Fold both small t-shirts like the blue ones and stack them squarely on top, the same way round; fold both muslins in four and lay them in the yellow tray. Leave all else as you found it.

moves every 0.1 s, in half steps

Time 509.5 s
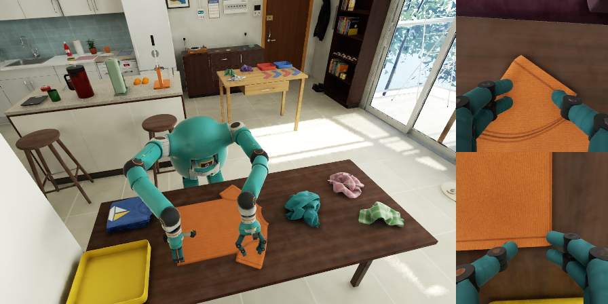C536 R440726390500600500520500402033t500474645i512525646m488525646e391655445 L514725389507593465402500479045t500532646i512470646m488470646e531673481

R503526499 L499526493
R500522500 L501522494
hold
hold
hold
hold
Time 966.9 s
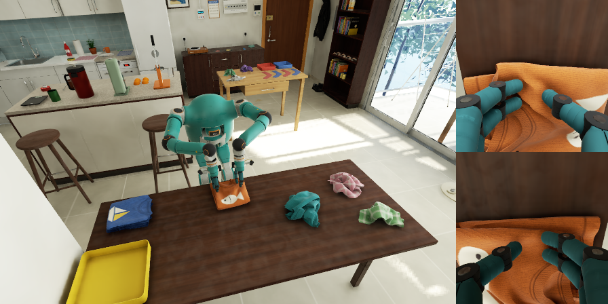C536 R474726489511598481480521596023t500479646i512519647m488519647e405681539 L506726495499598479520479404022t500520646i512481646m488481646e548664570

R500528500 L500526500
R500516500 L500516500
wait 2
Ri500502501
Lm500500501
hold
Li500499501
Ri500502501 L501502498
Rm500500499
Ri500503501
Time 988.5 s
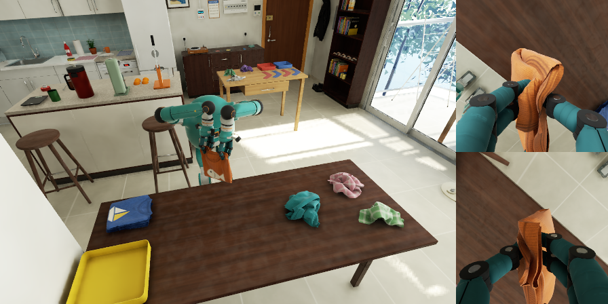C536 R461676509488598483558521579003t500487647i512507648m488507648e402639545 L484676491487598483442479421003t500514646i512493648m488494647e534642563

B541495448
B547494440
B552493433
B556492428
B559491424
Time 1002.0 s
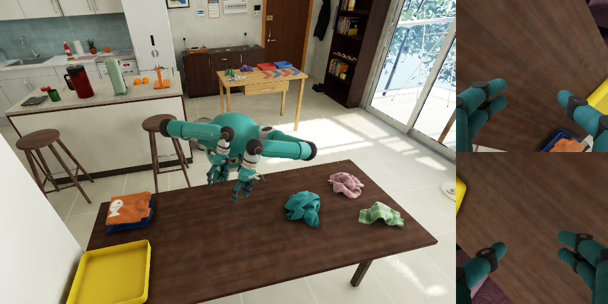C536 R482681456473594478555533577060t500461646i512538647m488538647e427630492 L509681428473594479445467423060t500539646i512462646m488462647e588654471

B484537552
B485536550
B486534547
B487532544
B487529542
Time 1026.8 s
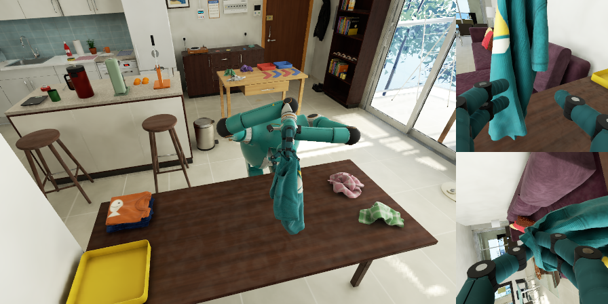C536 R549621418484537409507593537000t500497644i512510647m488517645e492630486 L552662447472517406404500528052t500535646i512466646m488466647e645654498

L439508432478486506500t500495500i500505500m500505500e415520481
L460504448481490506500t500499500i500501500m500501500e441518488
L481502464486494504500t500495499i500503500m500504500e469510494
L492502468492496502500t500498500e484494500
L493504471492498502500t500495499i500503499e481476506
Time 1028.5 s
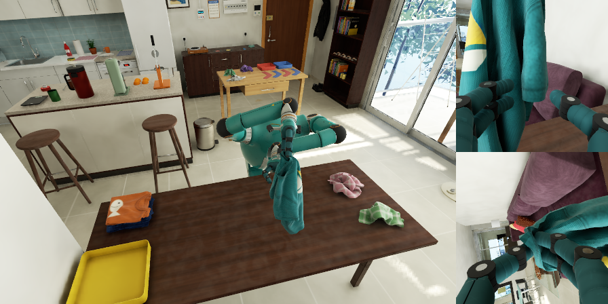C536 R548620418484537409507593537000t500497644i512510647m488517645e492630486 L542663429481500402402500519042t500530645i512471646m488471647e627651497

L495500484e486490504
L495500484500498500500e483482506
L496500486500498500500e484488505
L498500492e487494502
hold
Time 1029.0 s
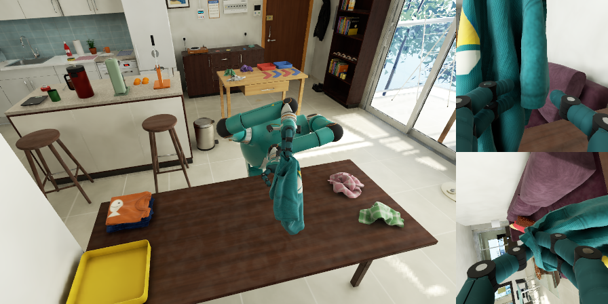C536 R548621418484537409507593537000t500497644i512510647m488517645e492630486 L541663425484500401401500516042t500530645i512471646m488471647e623648498

hold
hold
hold
hold
Lt500499500i500501500m500502500
Lt500496500i500504500m500505500
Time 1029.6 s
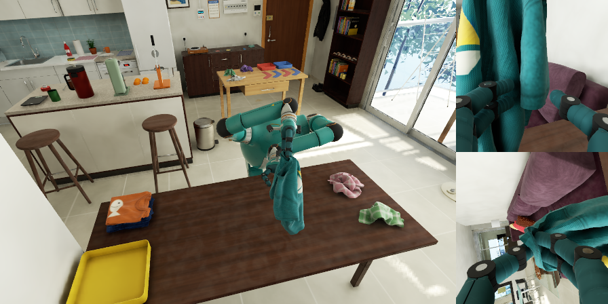C536 R548620418484537409507593537000t500497644i512510647m488517645e492630486 L541663425484500401401500516041t500529645i512472646m488472647e623648498

L501500498
Lt500496500i500504500m500505500
Lt500496500i500504500m500505500
Lt500496500i500504500m500505500
Lt500496500i500504500m500505500
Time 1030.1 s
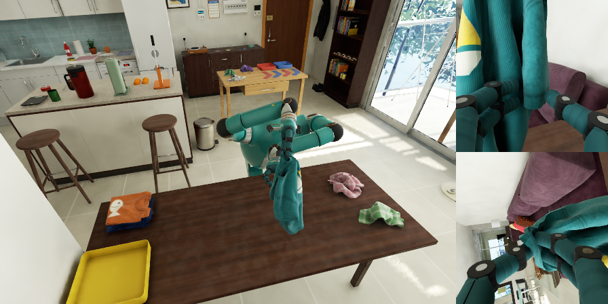C536 R548620418484537409507593537000t500497644i512510647m488517645e492630486 L541663425484500401401500516028t500523645i512478646m488479647e623648498

Lt500496500i500504500m500505500
Lt500496500i500504500m500505500
Lt500496500i500504500m500505500
Lt500496500i500504500m500505500
Lt500496500i500504500m500505500
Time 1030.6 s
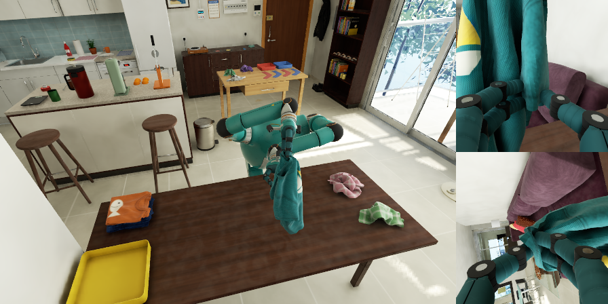C536 R548620418484537409507593537000t500497644i512510647m488517645e492630486 L541663425484500401401500516016t500517645i512483646m488486647e623648498

Lt500496500i500504500m500505500
Lt500496500i500504500m500505500
Lt500496500i500504500m500505500
Lt500496500i500504500m500505500
Lt500496500i500504500m500505499
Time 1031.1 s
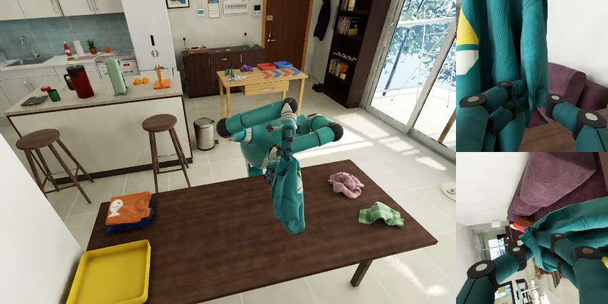C536 R548620418484537409507593537000t500497644i512510647m488517645e492630486 L541663425484500401401500516003t500511645i512489646m488493647e623648498

Lt500496500i500504500m500506499
Lt500496500i500504500m500505500
Lt500496500i500504500m500504500
Lt500495500i500505500m500505500
Lt500494499i500505500
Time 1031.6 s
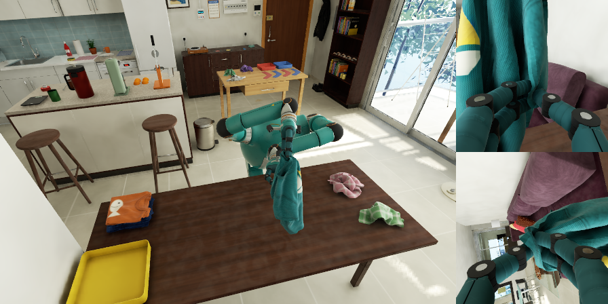C536 R548620418484537409507593537000t500497644i512510647m488517645e492630486 L541663425484500401401500516000t500509647i512493647m488495648e623648498

Lt500498499i500505500
Li500506499m500504498
Lt500493497i500504498m500507497
Lt500488495i500506496m500509495
Lt500485493i500508495m500512494
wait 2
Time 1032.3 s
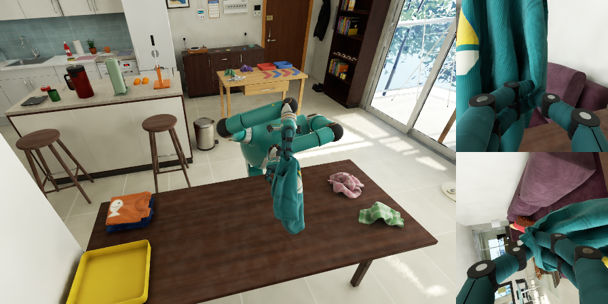C536 R548620418484537409507593537000t500497644i512510647m488517645e492630486 L541663425484500401401500516000t500508646i512495647m488496648e623648498

Lt500486494
hold
L498500499
hold
L500502500
L501502498
hold
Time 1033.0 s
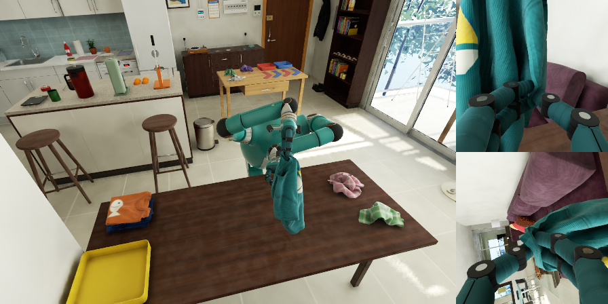C536 R548620418484537409507593537000t500497644i512510647m488517645e492630486 L541663425484500401401500516000t500508646i512495647m488496648e623648498

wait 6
L501500498
hold
hold
L500500500
hold
hold
R496502507500492500500 L507496508504506505500
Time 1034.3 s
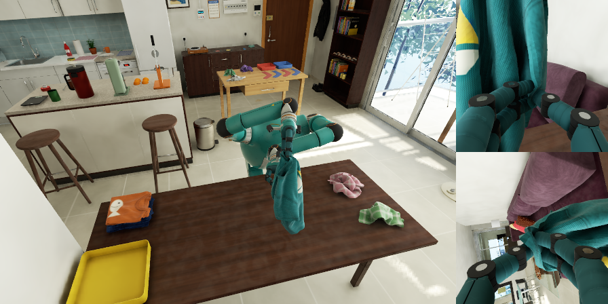C536 R549621419484537409506593537000t500497644i512510647m488517645e492630486 L541663425483500401401500517000t500508646i512495647m488496648e623649497

R488504514500482500500 L518488517511514513500
R481506517500476500500 L526482523514518519500
R481506517501474498500 L527482526514520519500
R481508517503474499500 L528484524514520519500
R483508518502476501500 L526484523516520520500
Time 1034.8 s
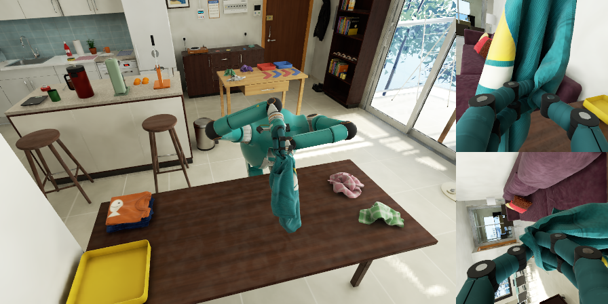C536 R544622423505537407498593537000t500497644i512510647m488517645e478634489 L548659431466509406407480532000t500508646i512495647m488496648e640647499

R483506518500476500500 L526484523517520519500
R481506517500474500500 L528484524515522518500
R481506517500474500500 L528484524514522519500
R481508517501474498500 L526482523516520520500e560500524
R485508515501478498500 L523478520519516520500e548492524
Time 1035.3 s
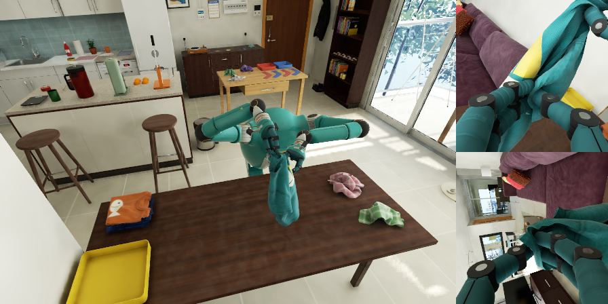C536 R540624428526537411490593536000t500497644i512510647m488517645e464641495 L555655438447514416420458543000t500508646i512495646m488496648e657648504

R486508513500484500500 L520472518521508521500e536488522
R490510510500486500500 L519472515524504522500e526488519
R491512511502486501500 L518470512524504522500e523486520
R491510511502486501500 L517468511525504521500
R491510511500486500500 L518468512525504521500
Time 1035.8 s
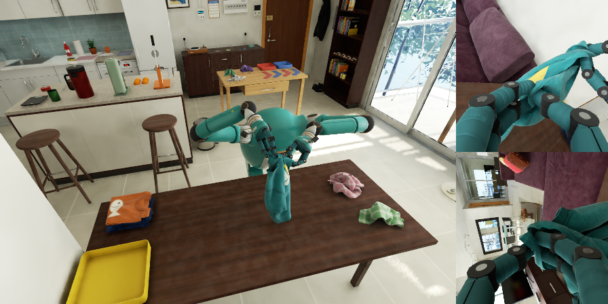C536 R538627431537538415485593534000t500497644i512510647m488517645e457644500 L559647442440521423433435535000t500508646i512495646m488496648e665645510

R490508510501486498500 L518468512525504521500
R491508511501486498500 L518470512525504521500
R491510511500486500500 L518470512524504522500
R491510511500486500500 L518472512524504522500
R490510510500488500500 L518470512525504521500
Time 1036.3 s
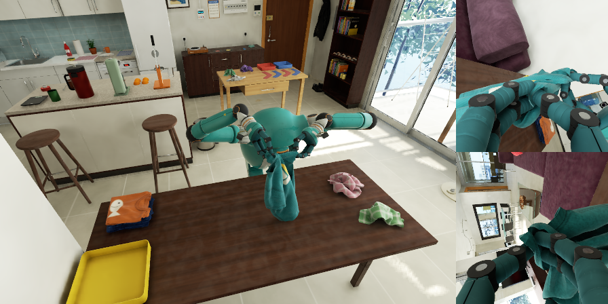C536 R536629435548537421481593532000t500497644i512510647m488517645e451648506 L564639445432525431449416520000t500508646i512495646m488496648e670643514

R491510511500488500500 L517470514525504521500e516494516
R491510511500486500500 L517468514524504522500e516494516
R491510511500486500500 L518470512524504522500
R497510510500488500500 L513470509526502519500
R502506508500490500500 L504468505527500517500
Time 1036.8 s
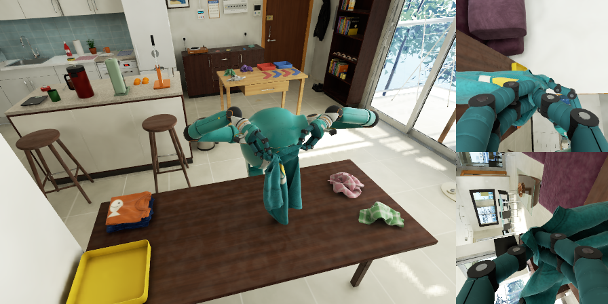C536 R535632438556537426477593530000t500497644i512511647m488517645e447650511 L568630449426527439467406499000t500507646i512495646m488497648e674642517

R505504507500492500500 L498466504528498515500
R507504508498494499500 L498466504528496515500
R507506508499494497500 L500466504526496514500
R507504508499494497500 L501466503526496514500
R508506507500494500500 L499466502528496515500
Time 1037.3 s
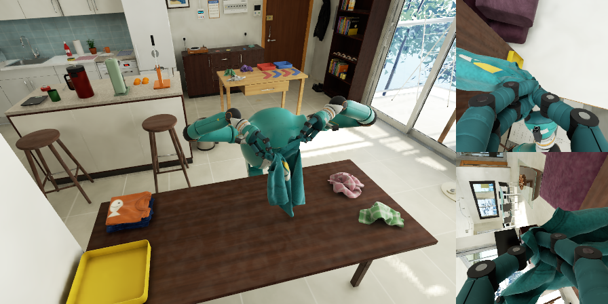C536 R537633440561536429477593527000t500497644i512511647m488517645e445651512 L568621449423531444480405474000t500507646i512495646m488497648e670639516

R510506508500492500500 L501466503528496515500
R509504509498492499500 L501466503527496517500
R507504508498494499500 L501466503525496516500
R507506508498494499500 L500466504526496514500
R508506507498494499500 L498466504528496515500
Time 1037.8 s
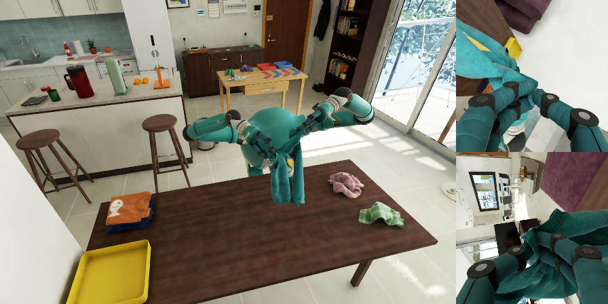C536 R539634442566535433476594525000t500497644i512511647m488516645e445651513 L568612450420534450495414450000t500507646i512495646m488497648e666636515

R508506507500492500500 L499466502528496515500
R507506508500492500500t500509496 L502466501526496514500
R506504506 L501476503518496510500
R503502504 L499490502507498504500
hold
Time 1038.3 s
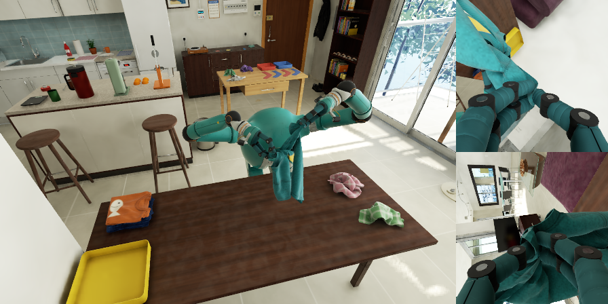C536 R540635444568534436475594524000t500497645i512511647m488516645e444652514 L567607451419535453504423436000t500507646i512495647m488497648e661633515

Ri500490496
hold
hold
hold
hold
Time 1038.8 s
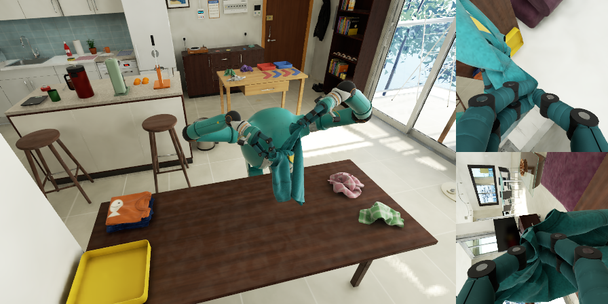C536 R540635444568534436475594524000t500497645i512511647m488516645e444652514 L567607451419534453504423436000t500507646i512495647m488497648e661633515

hold
hold
hold
hold
hold
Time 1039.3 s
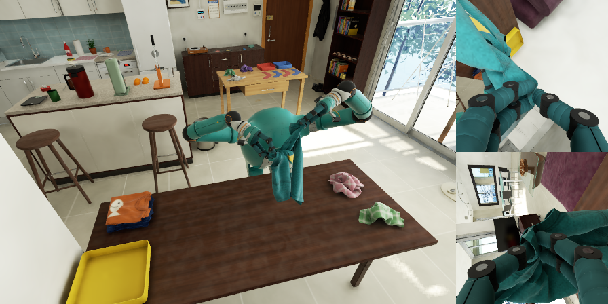C536 R540635444568534436475594524000t500497645i512511647m488516645e444652514 L567607451419534453504423436000t500507646i512495647m488497648e661633515

hold
hold
hold
hold
hold
hold
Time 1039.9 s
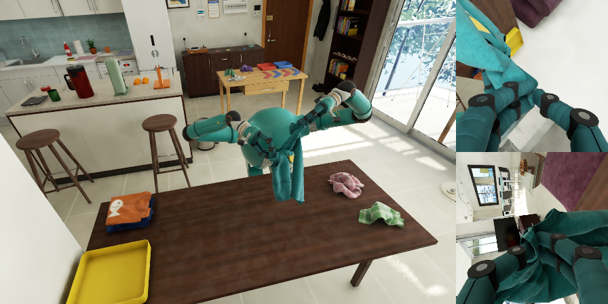C536 R540635444568534436475594524000t500497645i512511647m488516645e444652514 L567607451419534453504423436000t500507646i512495647m488497648e661633515

hold
hold
hold
R500500500503498504500 L502496501504500502500
R500502500504496505500t500504497i500494497m500499500 L503492499507498504500
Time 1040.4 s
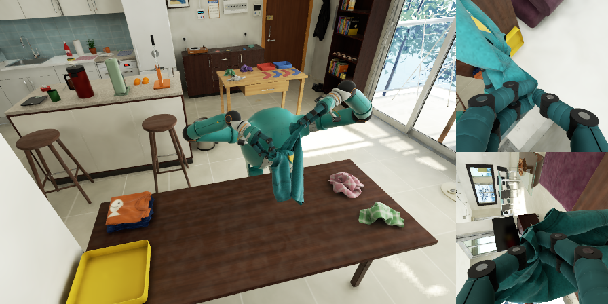C536 R540635444568536437473593525000t500497645i512511647m488516645e445652514 L567606451418535454505424435000t500507646i512495647m488497648e661633515

R500502500505496507500t500489500i500506499m500506501 L501492498508498507500
R498502499507498508500t500476501i500517500m500513502 L500492500509498505500
R501502498505498507500t500477501i500520500m500514501 L502492501507498504500
R503502499506498506500t500479500 L499492502507500504500
R500502500508498507500t500490500i500508500m500505500 L500494500509500505500
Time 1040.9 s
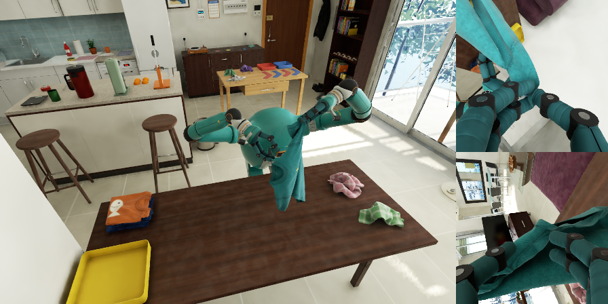C536 R540636444567544441467590529042t500470645i512529646m488529646e447651511 L567604451417534455509429430000t500507646i512495646m488497648e660632515

R500500500507496508500 L500494500509498505500
R500500500505496507500 L500494500507498504500
R500500500506498506500 L500494500507498504500
hold
L500498500
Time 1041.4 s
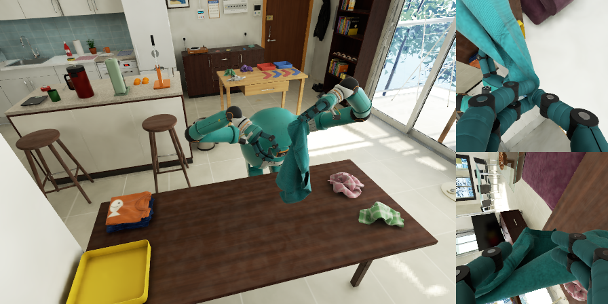C536 R540637444566550444462587532045t500468646i512531647m488530646e449650508 L568603451417534456512434426000t500507646i512495646m488497648e659632514

hold
R500500500
hold
hold
hold
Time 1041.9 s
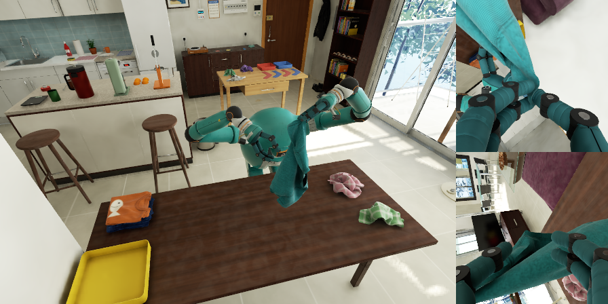C536 R540637444566550444462587532045t500468646i512531647m488530646e449650508 L567603451417534456512434426000t500507646i512495646m488497648e659632514

hold
R475504516504496502500t500496500i500504500m500505500 L501490498508498507500
R454506530508494502500t500488500i500512500m500513500 L501482498515498510500
R458502527506496501500i500512500 L499482502511498509500
R475502516504498500500 L499490502507498504500
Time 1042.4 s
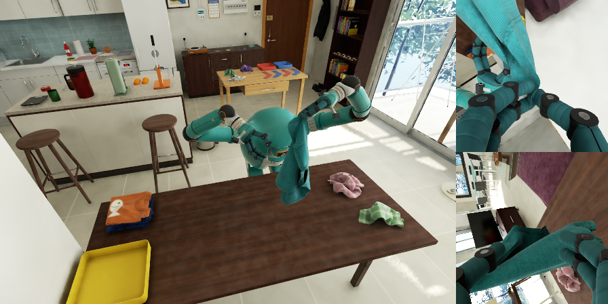C536 R533637448567552448460585535066t500458646i512541647m488541647e445651513 L567600451416533457516440422000t500507646i512495646m488497648e658631514

R486502508504498502500 L500494500505498503500
R487502507 L501496498505498503500
R486502508503498499500e493516501 L500494500504500505500
R485502510503498499500e497520494 L499494502504500505500
R485504510504498502500e499520490 L500496500504498502500
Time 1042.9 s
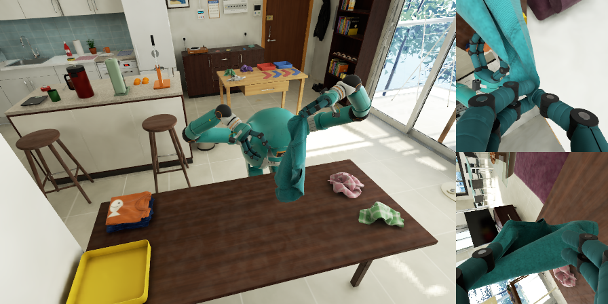C536 R530638451568554450459584536069t500456646i512543647m488543646e444653514 L567599451415532458519444419000t500507646i512495646m488497648e657630514

R485502510504498502500e498526487 L500494500504498502500
R479502513504496500500e498528487 L500492500507498504500
R472502517504496500500e495530493 L500490500508498507500
R469504519504496500500e495532493 L500488500508498507500
R469506519507498499500e498534487 L500486500510498508500
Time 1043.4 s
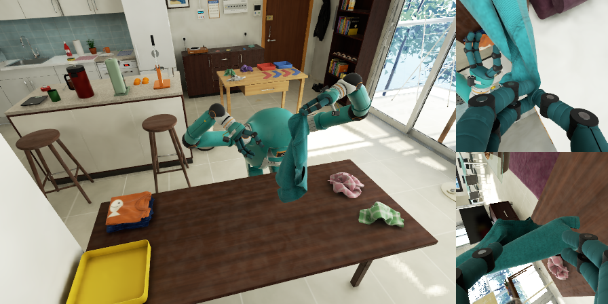C536 R523639455569557454458582538069t500456646i512543647m488543646e443661512 L568596451415531458523451416000t500507646i512495646m488497648e656629515

R475530512515500494500e500558475 L500484500511498509500
R483556502522502485500 L500482500513498509500
R484570496528504481500 L501482498513498509500
R484570496529506480500 L498480499513498509500
R486570497528506481500 L500478500515496510500
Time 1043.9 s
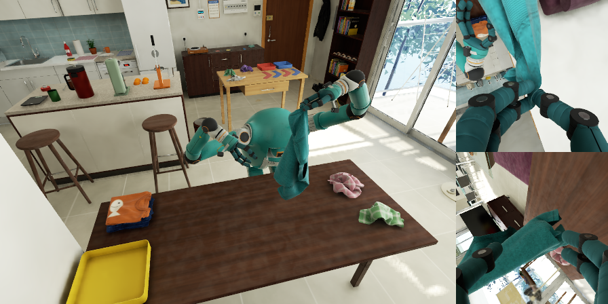C536 R518654455576555464471577557069t500456646i512543647m488543646e443682505 L567591451413528460528463411000t500507646i512495646m488497648e653628515

R486572497528504481500 L502478501515496510500
R486570497528504481500 L500480500513498509500
R489570496528504481500 L500482500513498509500
R498566495528504483500 L500488500508498507500
R513562493528502486500
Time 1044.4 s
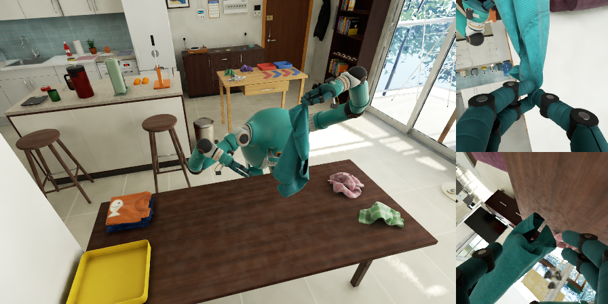C536 R516672454584549475486563576069t500456646i512543647m488543646e445703508 L567587451412526461533475409000t500507646i512495646m488497648e651626515

R520558493529502489500
R519558490529502489500 L500500500
R518560492529502489500e506530510
R518560492529502489500
R520558493529504489500
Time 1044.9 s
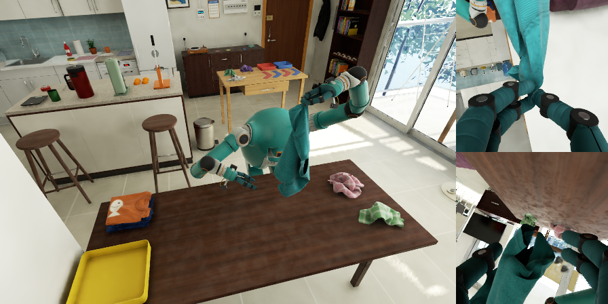C536 R521688452588545487493541591069t500456646i512543647m488543646e447712510 L567587451412526461533475409000t500507646i512495646m488497648e651626515

R518556492527504488500
R512538495517502494500
hold
hold
R500500500500500500500
hold
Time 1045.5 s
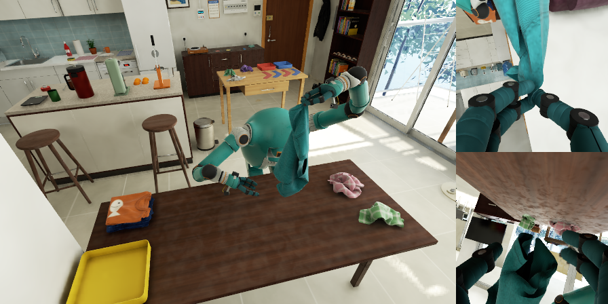C536 R523694451590542490496531595069t500456646i512543647m488543646e449717511 L568587451412526461533475409000t500507646i512495646m488497648e651626515

hold
hold
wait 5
R527500485512492495500t500503500i500497500m500496500
R556500469522486489500t500505500i500495500m500495500
R569502462525484488500t500505500m500495500
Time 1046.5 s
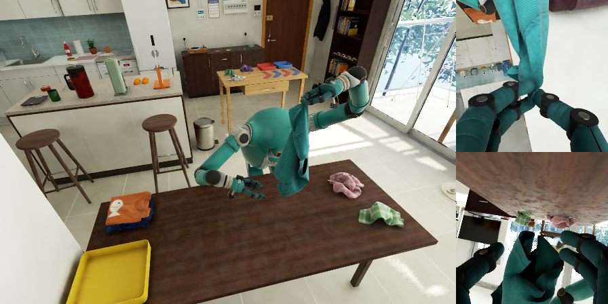C536 R531694447592538501490521597063t500459646i512540647m488540646e453716505 L567587451412526461533475409000t500507646i512495646m488497648e651626515

R565502465525484488500t500505500i500495500m500496500
R553500479521488491500i500497500m500497500
R540502490516492493500t500502500
R532502495513496493500t500504500i500497500m500497500
R531502497512496495500t500500499i500499500m500499500e518502487
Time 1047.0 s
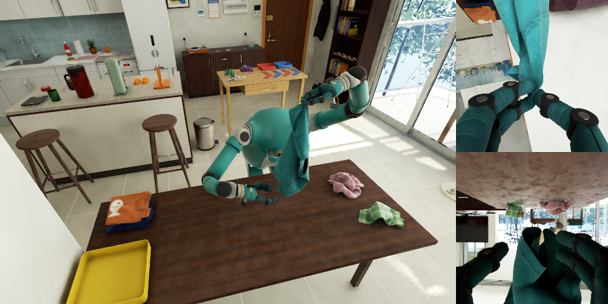C536 R543694443594530515482506598054t500464646i512536647m488536646e464717494 L567587451412526461533475409000t500507646i512495646m488497648e651626515

R531500497512496495500t500499500e519500486
R529500498512496495500e521504487
R519500499507496495500e514504492
R507500499e504502497
R500500500500500500500
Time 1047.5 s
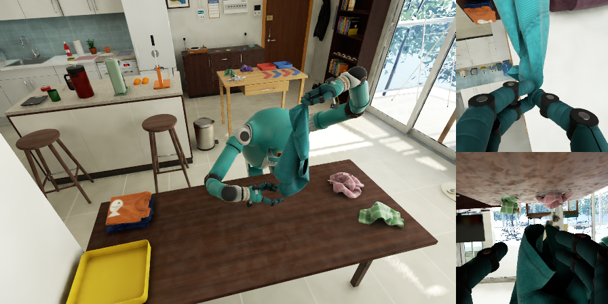C536 R548694443595525520479500598056t500463645i512536647m488535646e468717491 L568587451412526461533475409000t500507646i512495646m488497648e651626515

hold
R500500500
hold
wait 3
R512500502
R528500504
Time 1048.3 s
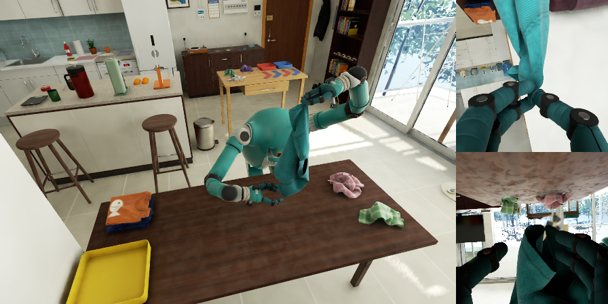C536 R549694443595526520479500598056t500463646i512536647m488535646e469717491 L567587451412526461533475409000t500507646i512495646m488497648e651626515

R534500505
R532498504
R531500506
R529500505
R519500503
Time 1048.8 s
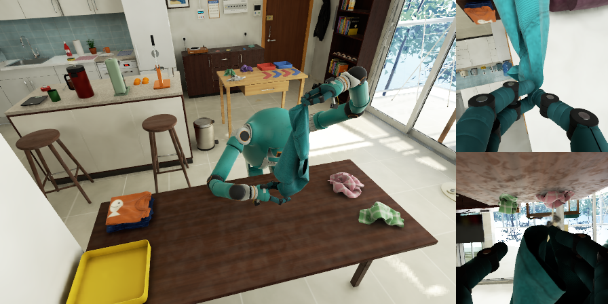C536 R557694444595526520479500598056t500463646i512536647m488535646e472719489 L567587451412526461533475409000t500507646i512495646m488497648e651626515

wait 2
R500500500
hold
Rt500504500i500496500m500496500
Rt500505500i500495500m500495500
Rt500505500i500495500
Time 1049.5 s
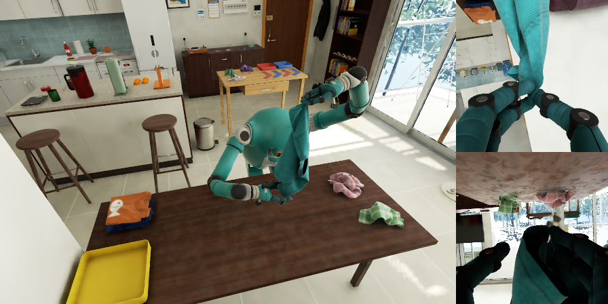C536 R558694445595526520479500598049t500466646i512532647m488532647e473719489 L568587451412526461533475409000t500507646i512495646m488497648e651626515

R501500498t500505500i500495500m500495500
Rt500505500i500495500m500495500
R500500500t500505500i500495500m500495500
Rt500505500i500495500m500495500
Rt500505500i500495500m500495500
